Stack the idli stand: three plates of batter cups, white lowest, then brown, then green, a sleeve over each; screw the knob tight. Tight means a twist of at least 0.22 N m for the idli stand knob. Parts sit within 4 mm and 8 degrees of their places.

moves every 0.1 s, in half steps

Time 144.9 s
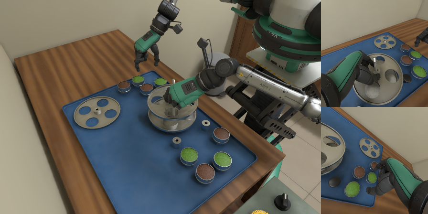C544 R485618431500600500411500455042t515507625i515586625m506544574r490540566l478539559e531571525 L509622383480586546591499541011t516471624i515435625m507455563r490457556l478458550e612587323

L500518500
L500508500t501487496i502513496
Lt500496499i500504499
Lt500501500i500499500
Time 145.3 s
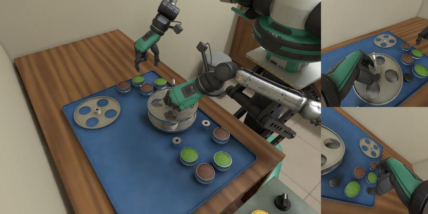C544 R485618431500600500411500455042t515507625i515586625m506544574r490540566l478539559e531571525 L509624383480586546591499541012t516472624i515435625m507455563r490457556l478458550e612589323

Lt500501500i500499500
Lt500502500i500498500
Lt500502500i500498500
Lt500505500i500494500m500500502r500501501l500501501
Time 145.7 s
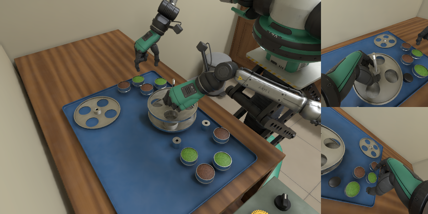C544 R485618431500600500411500455042t515507625i515586625m506544574r490540566l478539559e531571525 L509624383480586546591499541015t515474624i515432626m507455563r490457556l478458550e612588323

Li500495500m500501506r500501502l501503503
Lr500502506l500501504
Lm500500506r500501504l501502504
R501500499500502500500 L501498499m500500506r500502507l501501505
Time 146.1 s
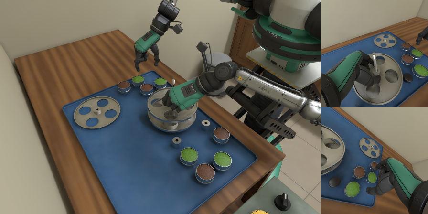C544 R485618431500600500411500455042t515507625i515586625m506544574r490540566l478539559e531571525 L509624383480586546591499541021t515478624i515428626m507456569r490459560l478460554e612588323

R500508492500510500500 L505486489r500501505l500500503
R498518484500518500500 L511470472m500500504r500501505l500500503
R500526477500530500500 L519460446494506497500r500500502
R499532472501540501500 L525460425487514496500l501500502
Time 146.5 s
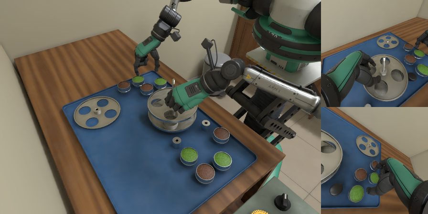C544 R485622427500600500404500471042t515507625i515586625m506544574r490540566l478539559e528572520 L512617374482588544592499539021t515478624i515427626m507456574r490460566l478461558e616585321

R498532470501546501500e473510441 L531472407481520493500
R498530473501544501500 L532488400476524491500t500503500i500498500
R498524479501534501500 L534498399473528491500t500508500i500492500e541470484
R500520483500522500500 L534502402470528493500t500514500i500487500
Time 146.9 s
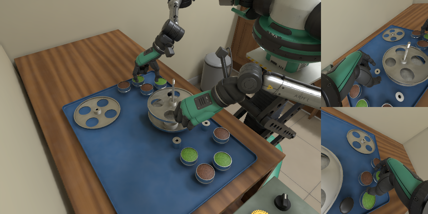C544 R484628422500600500400500499042t515507625i515586625m506544574r490540566l478539559e523575508 L519616352494595529598500522028t515483624i515423626m507456574r490460566l479461559e625579316

R500512489500514500500 L535512403470528496500
R501508493500508500500 L535524406470528496500
R501504496500504500500 L531542413472526498500
R500502497500502500500 L527554426476524499500
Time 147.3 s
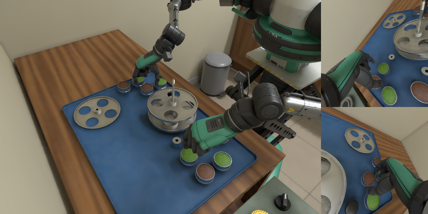C544 R484630420500600500400500505042t515507625i515586625m506544574r490540566l478539559e522576504 L526623332500600509600500502042t515492624i515414626m507456574r490460566l479461559e633577314

L520552444482518499500
R500500500 L515542462487512499500
L508526477492506500500
L505516489
